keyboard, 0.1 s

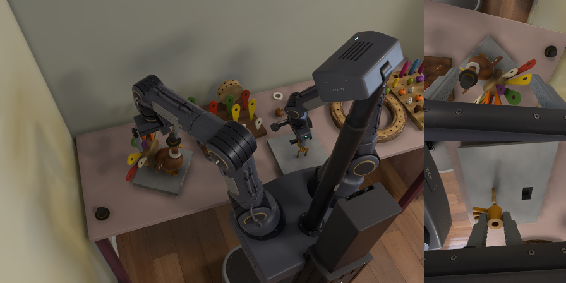R 332 1181 908, 24 97 8, -31 0 95, 23. L -176 978 752, 0 100 0, -91 0 -42, 110. Base. Camera 1318, 0 79 61, 100 0 0

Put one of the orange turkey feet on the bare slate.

R> d1 f6 x22
